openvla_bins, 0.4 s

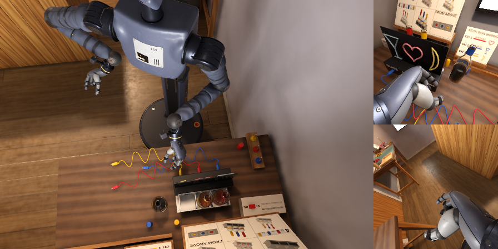R -502 -182 1323, -27 93 25, -79 -37 49, 53, tips 15 0 124, 15 93 125, 6 43 74, -10 40 66, -22 39 59. L -85 192 1217, -51 68 52, -73 -67 16, 16, tips 15 -25 125, 16 -68 125, 7 -43 75, -10 -40 66, -21 -39 59. Base. Camera 1350, 2 -35 -94

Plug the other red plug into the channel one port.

128 128 128 128 128 128 140 128 128 128 128 128 128 128 128 128 128 128 128 128 128 128 44 152 131 122 140 154 42 128 128 128 128 128 128 128 128 128 128 128 128 128 128 128 128 128 128
